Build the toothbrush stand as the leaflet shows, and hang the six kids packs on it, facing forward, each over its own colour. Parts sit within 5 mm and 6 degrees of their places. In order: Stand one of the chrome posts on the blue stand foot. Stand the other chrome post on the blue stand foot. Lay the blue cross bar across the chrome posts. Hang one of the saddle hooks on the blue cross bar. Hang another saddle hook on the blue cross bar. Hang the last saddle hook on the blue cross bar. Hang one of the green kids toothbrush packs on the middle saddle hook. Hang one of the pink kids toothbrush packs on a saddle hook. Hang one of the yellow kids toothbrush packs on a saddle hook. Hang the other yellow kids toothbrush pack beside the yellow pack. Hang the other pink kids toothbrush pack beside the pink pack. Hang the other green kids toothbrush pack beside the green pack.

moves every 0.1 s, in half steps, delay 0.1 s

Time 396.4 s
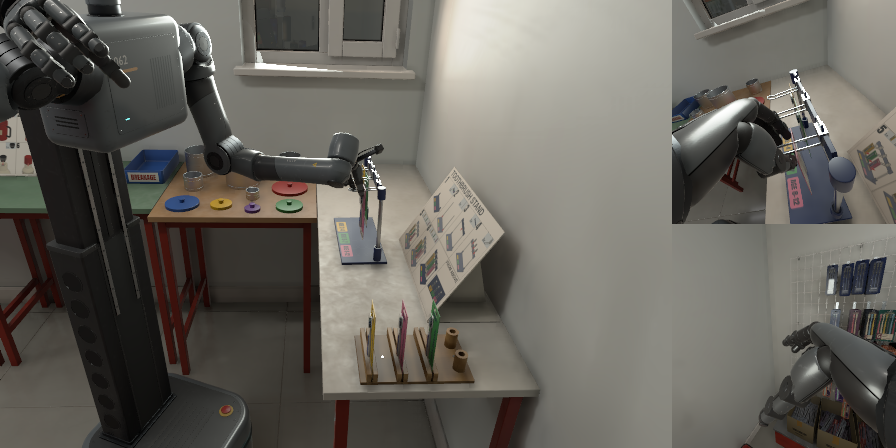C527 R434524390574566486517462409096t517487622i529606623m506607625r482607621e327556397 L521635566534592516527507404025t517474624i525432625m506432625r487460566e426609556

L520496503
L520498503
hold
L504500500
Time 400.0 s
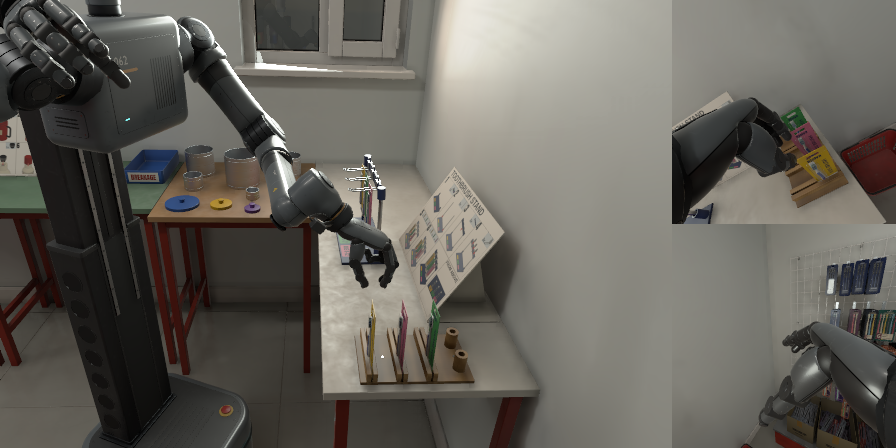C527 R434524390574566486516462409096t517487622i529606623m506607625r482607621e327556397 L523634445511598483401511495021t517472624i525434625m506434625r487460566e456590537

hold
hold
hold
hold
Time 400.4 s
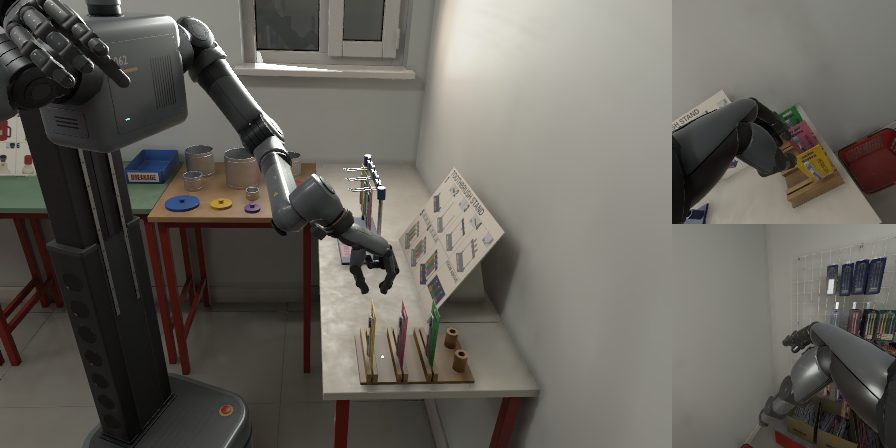C527 R434524390574566486517462409096t517487622i529606623m506607625r482607621e327556397 L523636444511598482401510495021t517472624i525434625m506434625r487460566e456589535

L500522500t500496500i500503500m500503500
L500544500t500494500i499505500m500506500
L500546500t500494500i499506500
L500534500t500494500i499506500m500506500
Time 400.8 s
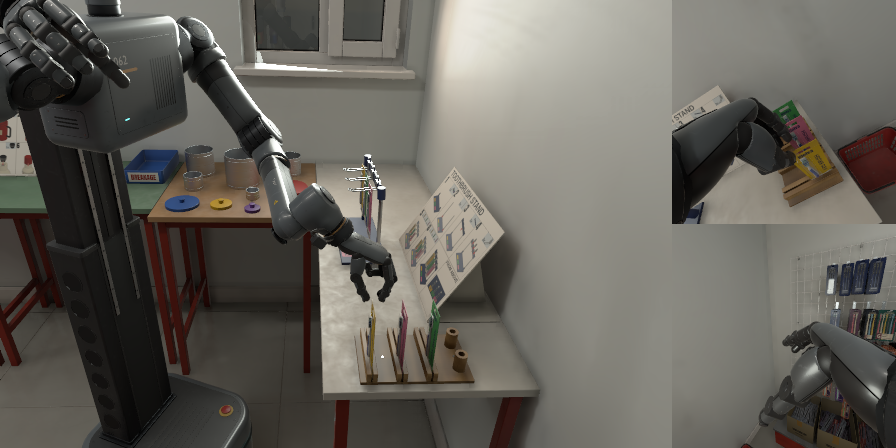C527 R434524390574566486516462409096t517487622i529606623m506607625r482607621e327556397 L523642444511598482401510495013t517468624i525438625m506438625r487460566e455590534

L500518500t500494500i499506500m500506500
Lt500494500i499506500m500506500
Lt500494500i499506500m500506500
Lt501489496i500506498m500505497r500500499
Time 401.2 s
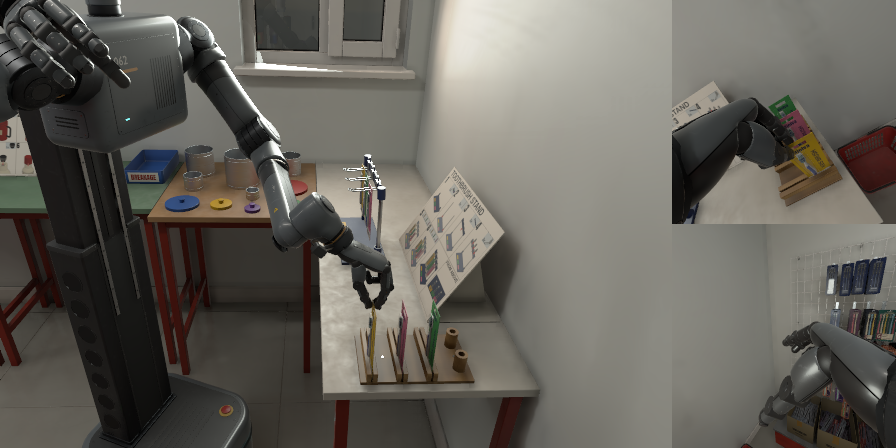C527 R434524390574566486517462409096t517487622i529606623m506607625r482607621e327556397 L523645444511598482401510495001t517462624i524445625m506445625r487460566e454590533

Lt503475488i499512494m500511493r500500497
Lt506463479i499518490m500517489
Lt506464479i498519490m500517489r500500497
L500500500i498520490m500518489r500500497
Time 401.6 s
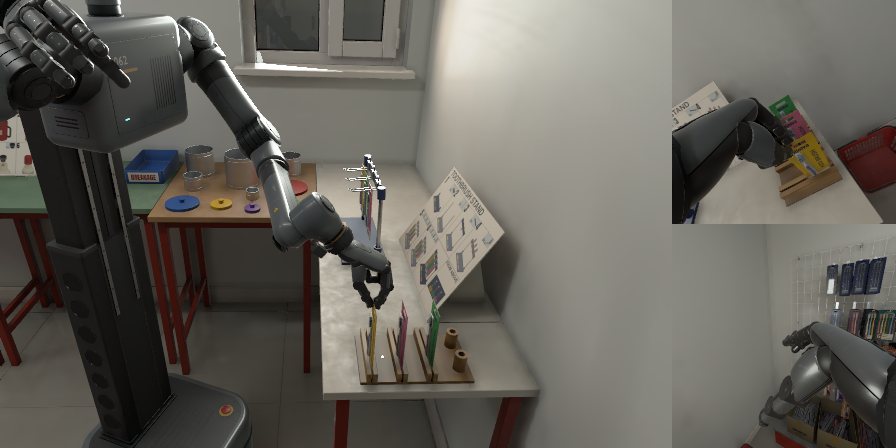C527 R434524390574566486517462409096t517487622i529606623m506607625r482607621e327556397 L523645444511598482401510495000t516459623i524446624m506446624r487460564e454590533

L500494500t506465480r500500497
L498470500500500502500r500500497
L500442502r500500497
L499424514e517496527
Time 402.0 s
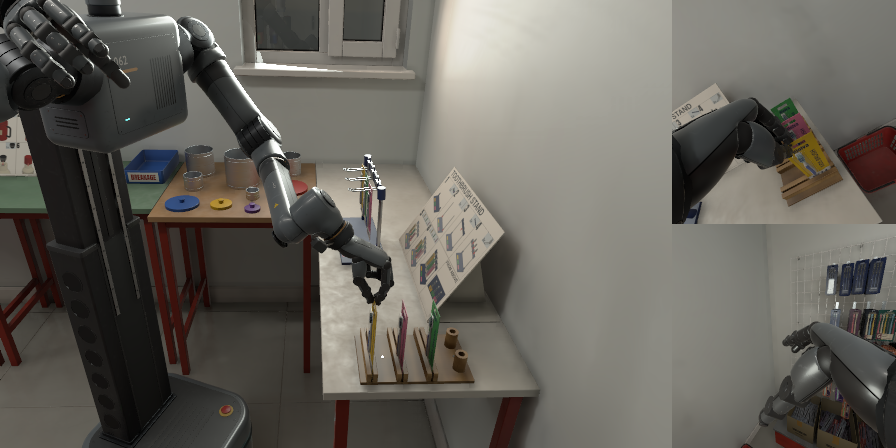C527 R434524390574566486517462409096t517487622i529606623m506607625r482607621e327556397 L523641444510598482401509495000t516459623i524446624m506446624r487460560e454590533

L499420532e522496543
L500424554t507465480r500499499e524498561
L499430572e517502571
L499434584e509506576
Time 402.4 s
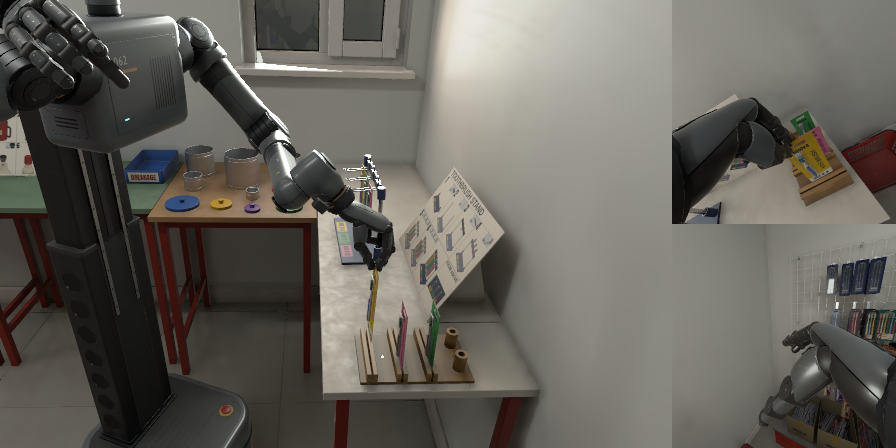C527 R434524390574566486517462409096t517487622i529606623m506607625r482607621e327556397 L523624452511598482401510495000t516459623i524446624m506446624r487459558e459590542

L499436586r500499499e503504574
L499440588
L497442592
L494448594
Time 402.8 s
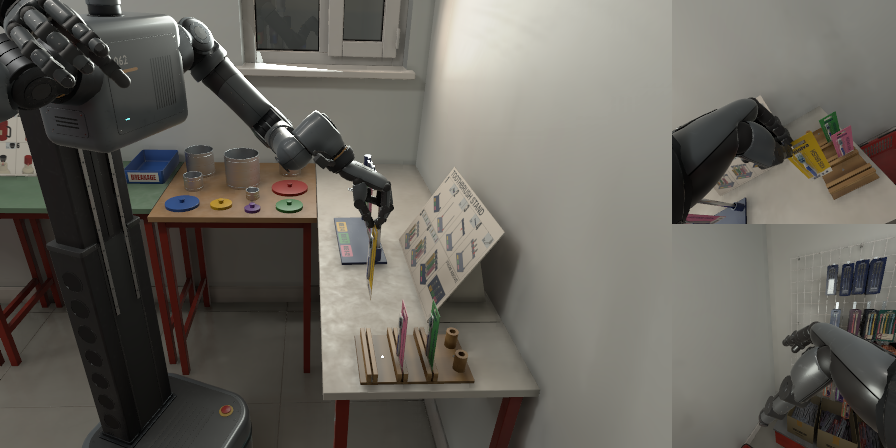C527 R434524390574566486517462409096t517487622i529606623m506607625r482607621e327556397 L523610471511598482401510495000t516459623i524446624m506446624r487458557e459591559

L494454598500500498500
L490464602e479496583
L488474606502498498500e473494587
L484486605e459494586
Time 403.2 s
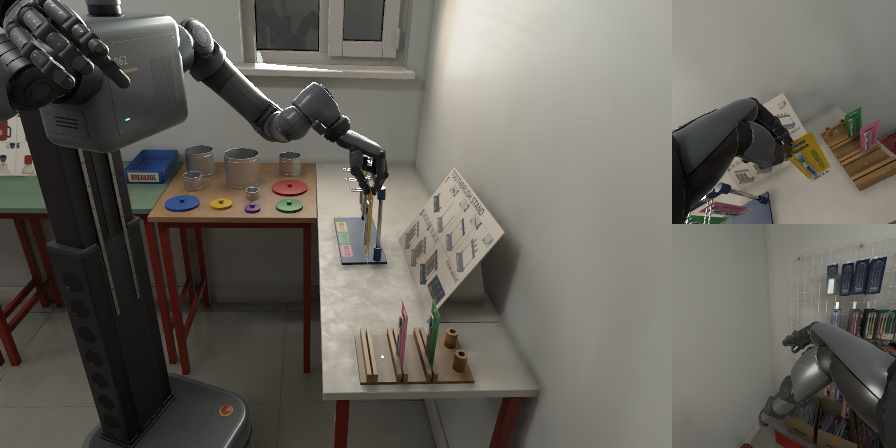C527 R434524390574566486517462409096t517487622i529606623m506607625r482607621e327556397 L521601493512598482401512495000t516459623i524446624m506446624r487458557e456591576

L482498605500500498500e445494588
L478512603500500498500e433492590
L474524603502498496500
L472532601502498496500
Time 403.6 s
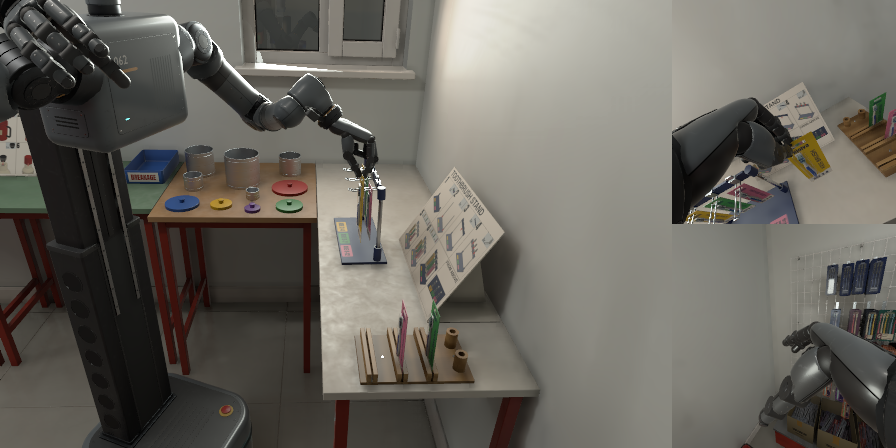C527 R434524390574566486517462409096t517487622i529606623m506607625r482607621e327556397 L517601516515597482401514494000t516459623i524446624m506446624r487458557e444589595

L472538599500498496500
L472538597500500496500
L472538597502500496500
L474536597502498494500
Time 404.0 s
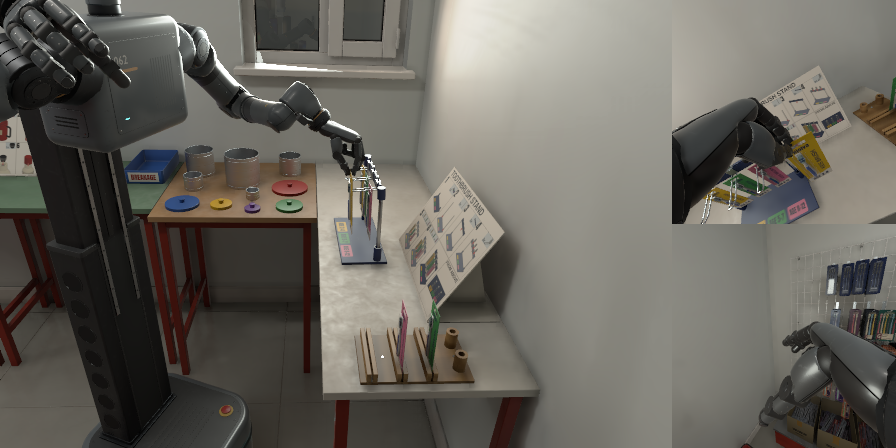C527 R434524390574566486517462409096t517487622i529606623m506607625r482607621e327556397 L511609538518597483402517494000t516459623i524446624m506446624r487458557e423585612

L474536599500498494500
L472534599500498496500
L472532599500498496500e409460521
L474532599502498494500e415462513
